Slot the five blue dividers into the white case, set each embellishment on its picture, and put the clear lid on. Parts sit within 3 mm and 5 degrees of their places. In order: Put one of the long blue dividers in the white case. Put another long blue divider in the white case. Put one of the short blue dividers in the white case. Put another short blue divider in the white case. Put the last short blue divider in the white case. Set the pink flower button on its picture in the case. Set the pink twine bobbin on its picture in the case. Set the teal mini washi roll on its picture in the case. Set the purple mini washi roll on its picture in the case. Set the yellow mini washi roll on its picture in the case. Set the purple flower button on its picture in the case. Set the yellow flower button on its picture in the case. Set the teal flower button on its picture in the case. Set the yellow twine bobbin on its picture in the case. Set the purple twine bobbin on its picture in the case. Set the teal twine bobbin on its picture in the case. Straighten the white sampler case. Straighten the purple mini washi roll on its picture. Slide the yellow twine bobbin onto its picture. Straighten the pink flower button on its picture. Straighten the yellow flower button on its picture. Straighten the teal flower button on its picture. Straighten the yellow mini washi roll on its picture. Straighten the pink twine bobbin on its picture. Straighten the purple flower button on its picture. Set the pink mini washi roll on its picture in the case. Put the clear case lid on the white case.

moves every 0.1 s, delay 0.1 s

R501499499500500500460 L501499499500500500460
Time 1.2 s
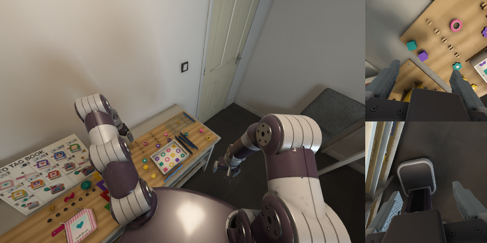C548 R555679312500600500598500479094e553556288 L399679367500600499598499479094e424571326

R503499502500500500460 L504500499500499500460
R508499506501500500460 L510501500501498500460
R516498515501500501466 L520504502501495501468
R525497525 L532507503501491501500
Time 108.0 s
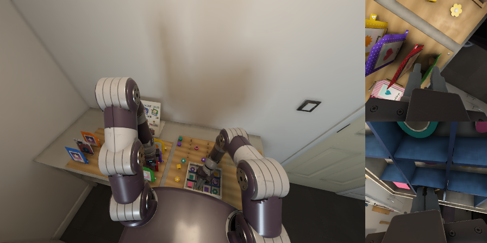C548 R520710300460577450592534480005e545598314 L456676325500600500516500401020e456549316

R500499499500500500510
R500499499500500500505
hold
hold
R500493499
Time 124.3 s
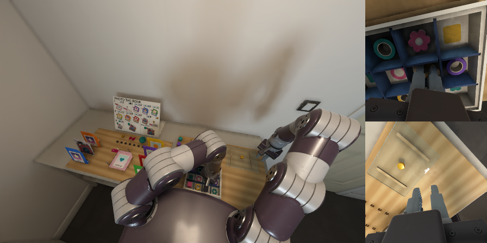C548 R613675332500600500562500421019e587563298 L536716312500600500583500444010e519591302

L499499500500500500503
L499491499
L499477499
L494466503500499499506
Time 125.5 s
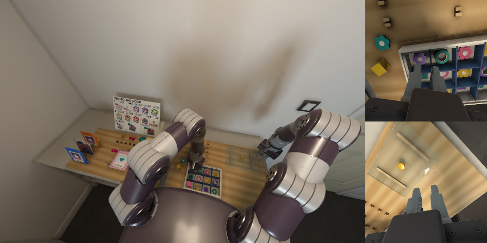C548 R613675332500600500562500421019e587563298 L513704333501600500586499449019e498579319

L461504532501497501500
L469503525501497501500
L478502517
L488501510
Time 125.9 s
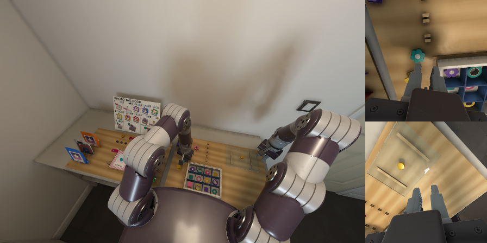C548 R613675332500600500562500421019e587563297 L499705345500600500588500453019e489581326

hold
L498499500500500500500
hold
hold
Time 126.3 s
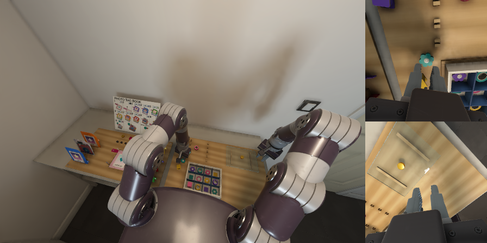C548 R613675332500600500562500421019e587563298 L497705346500600500588500453019e487581327

hold
L499505500
L499511499
L500519499
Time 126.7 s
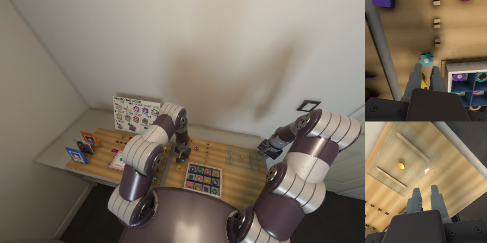C548 R613675332500600500562500421019e587563298 L497707347500600500588500453019e488583328

L500524499
L499521498
L499514499
L500508499
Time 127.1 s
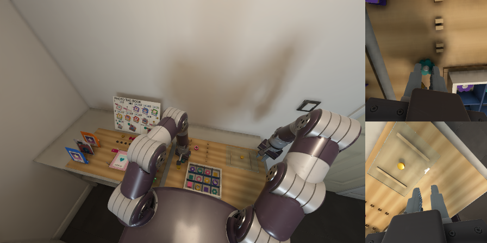C548 R613675332500600500562500421019e587563297 L497716346500600500589500453019e489591330

L499504499
L499501499500500500481
hold
hold
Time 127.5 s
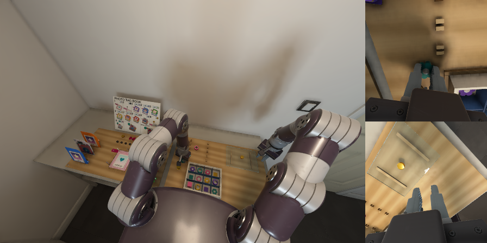C548 R613675332500600500562500421019e587563298 L498717347500600500588500453010e489592331

hold
hold
hold
L499495499
L499487499
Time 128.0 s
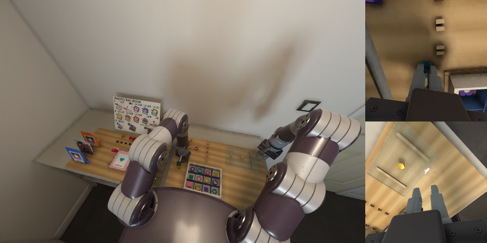C548 R613675332500600500562500421019e587563298 L498717347500600500588500453010e489592331

L499472499
L501462496
L513466485500501500500
L526477472500503500500
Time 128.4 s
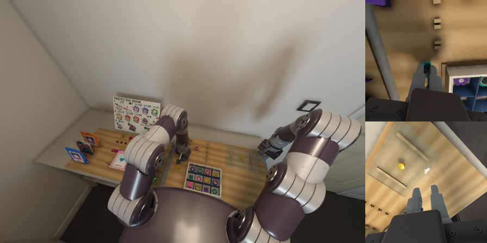C548 R613675332500600500562500421019e587563297 L498705345500600500588500453010e489580325

L534490464500503500500
L538498460499503500500
L539502458499504499500
L539503458499504499500
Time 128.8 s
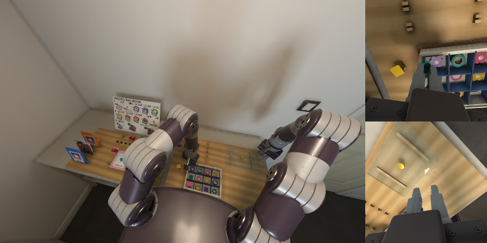C548 R613675332500600500562500421019e587563298 L513702331499600501586501449010e501577314

L539503458499503499500
L540503458499503499500
L540503458500504499500
L539502458500504499500
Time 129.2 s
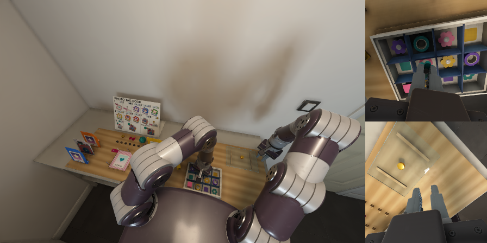C548 R613675332500600500562500421019e587563298 L529703314499600500584501445010e514579301

L536502461499503499500
L531502465499503499500
L523501474
L514500483
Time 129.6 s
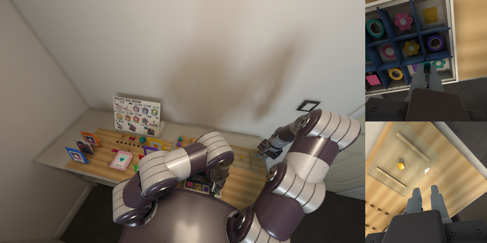C548 R613675332500600500562500421019e587563298 L543705300500600501581501441010e520582290

L507500492
hold
hold
L499499499500501500500
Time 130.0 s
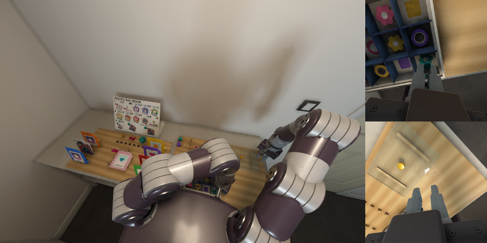C548 R613675332500600500562500421019e587563298 L546705297500600500581500441010e521582289

hold
hold
L499502500
L498507500
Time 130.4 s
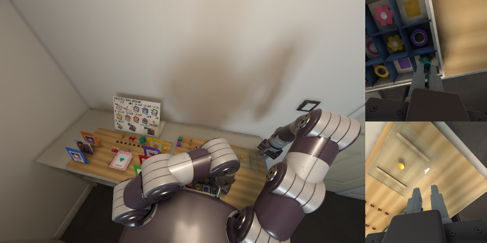C548 R613675332500600500562500421019e587563298 L546705297500600500580500441010e521582289

L498516500
L499523500
L499522500
L499515499
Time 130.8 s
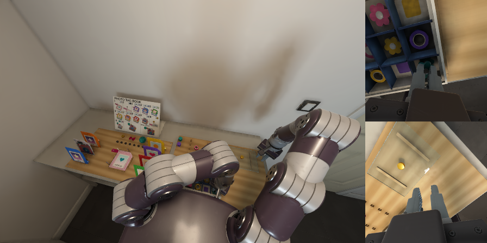C548 R613675332500600500562500421019e587563298 L546712297500600500580500441010e524590290

L499508499
L499504499
hold
hold
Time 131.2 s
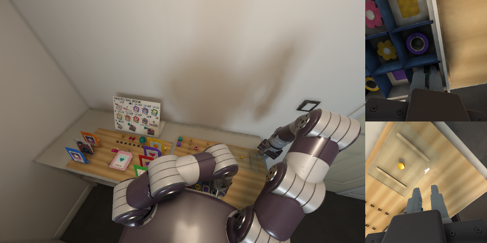C548 R613675332500600500562500421019e587563298 L546716297500600500580500441010e525592290

hold
hold
L499499500
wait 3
L499499499500500500510
L499499499500500500503
L499491500
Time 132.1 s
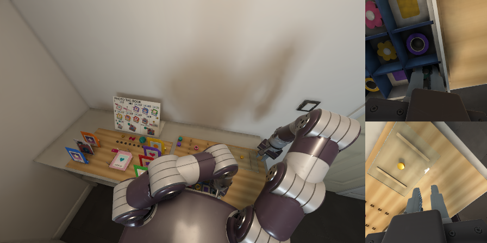C548 R613675332500600500562500421019e587563298 L546716297500600500580500441020e525592290

L499476500
L493466503500497500526
L483464509500491500500
L470474518500486500500
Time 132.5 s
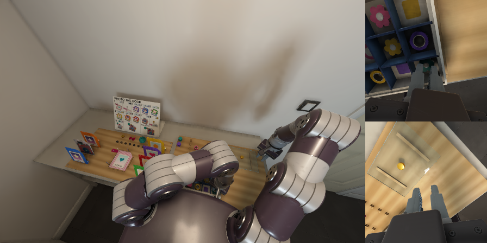C548 R613675332500600500562500421019e587563298 L545708298500600500581500442013e522585290

L459489526500482500500
L452500530500481501500
L450504532500481501500
L450504532500480500500
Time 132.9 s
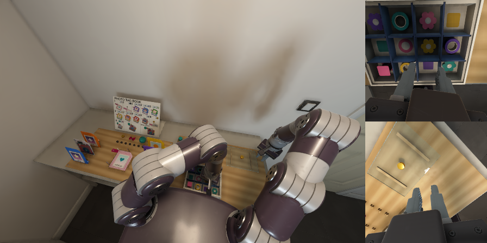C548 R613675332500600500562500421019e587563298 L528702309500600500594500465039e511577302

L450504532500480500500
L449504532500480501500
Re500500500 L449504531500481501500e464504529
Re500500500 L450504530501481500500e459505523
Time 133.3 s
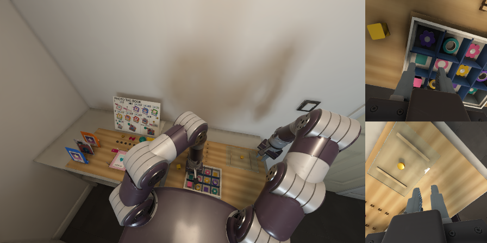C548 R613675332500600500562500421019e587563298 L508704322500600499600500493039e497578315

L454503529501482500500e462505522
L462502524500485500500e470504519
L474501516500490500500e480503513
L485501509e489502507
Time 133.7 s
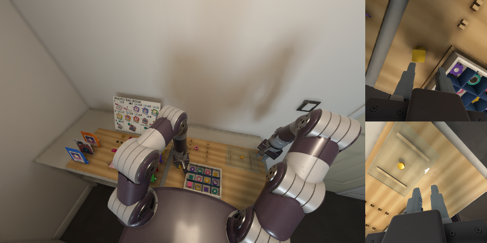C548 R613675332500600500562500421019e587563298 L492705333500600499599500516039e485579322

L493500503501498500500e497501504
Le500501502
hold
hold
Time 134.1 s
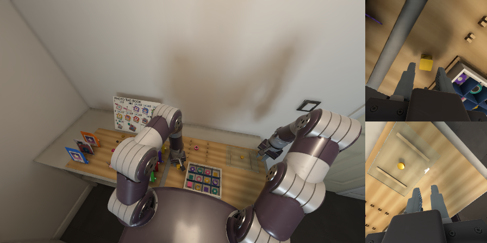C548 R613675332500600500562500421019e587562298 L489705335500600500598500519039e483579322

L499508498
Re500500501 L500516497e503516502
Re500499501 L500520498e502520501
Re501500501 L500518498500500500500e501519499
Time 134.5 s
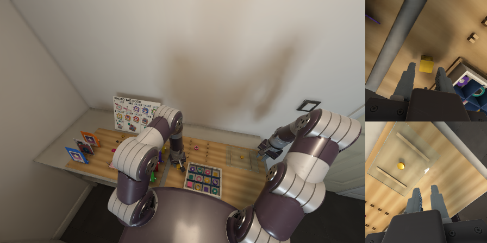C548 R613675332500600500562500421019e587563298 L490710334500600500598500519039e484584323

L500512498e501513499
Re500501501 Le499506497
L499500499
hold
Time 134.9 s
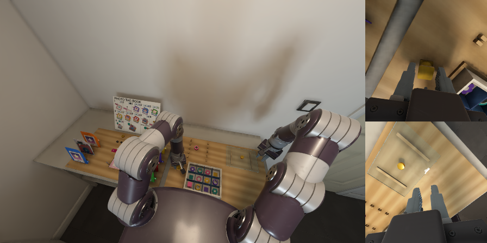C548 R613675332500600500562500421019e587563298 L490714334500600500598500519039e484588322

hold
L499499500500500500461
hold
hold
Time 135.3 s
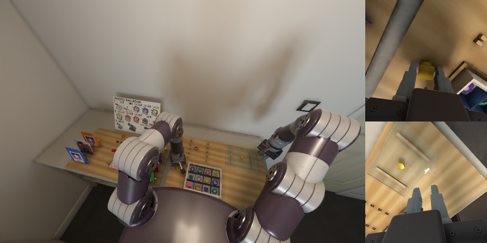C548 R613675332500600500562500421019e587563298 L490714334500600500598500519026e484588322

hold
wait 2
L499494499
L499487499
L499475499
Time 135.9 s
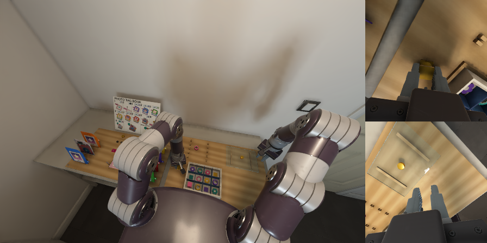C548 R613675332500600500562500421019e587563298 L490714334500600500598500519026e484587322

L502466499
L515467496500503500500
L529475494499507500500
L542487491499509500500
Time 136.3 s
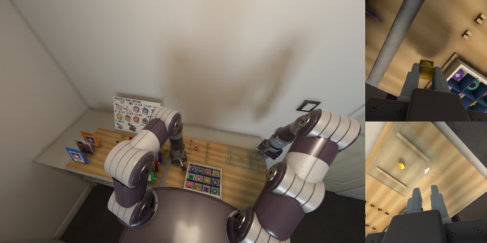C548 R613675332500600500562500421019e588563298 L494701333500600501599500516026e486575316

L550496491500510500500
L552502490500510500500
L552503489499510499500
L552503489499510498500
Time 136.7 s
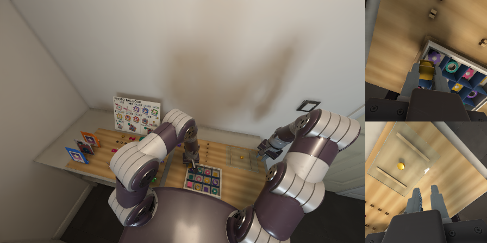C548 R613675332500600500562500421019e587563298 L514699330499600500600501502026e498577310

L552503489500510498500
L552503489500510499500
L551502489500509499500
L548502491500509499500
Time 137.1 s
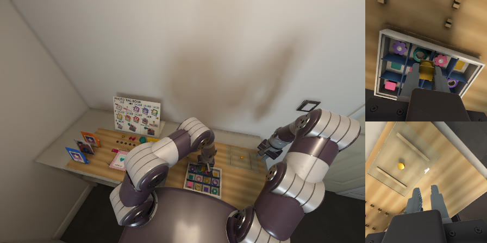C548 R613675332500600500562500421019e587563298 L533701326499600500599501490026e507581306

L541502492500508499500
L530501493500505499500
L518500495500503499500
L508500498
